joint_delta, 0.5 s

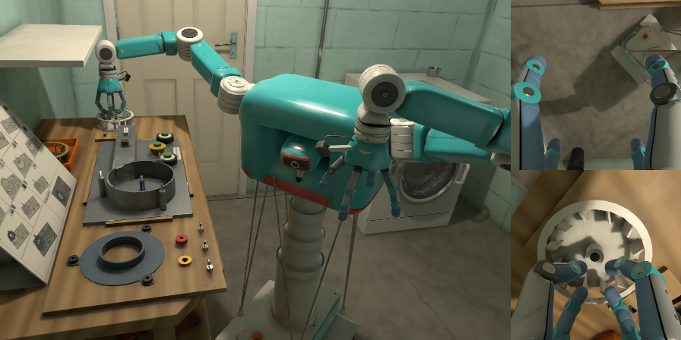R joints 84 134 -100 84 -69 82 96, 161 -749 72, 0 -1 -100, 67 74 -1, 32, tips 0 -22 123, 22 0 123, 0 23 123, -22 0 123. L joints 105 75 -65 109 -62 105 -27, 394 262 209, 0 0 -100, 0 -100 0, 126, tips 0 73 123, 73 0 123, 0 -73 123, -73 0 123. Torso joints 340. Base. Camera 1053 435 603, -75 -46 -47, -55 83 6

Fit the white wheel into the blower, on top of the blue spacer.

R510515495498493508486501t500500500i500500500m500500500r500500500 L502500501499501502500500 T499 B500500500
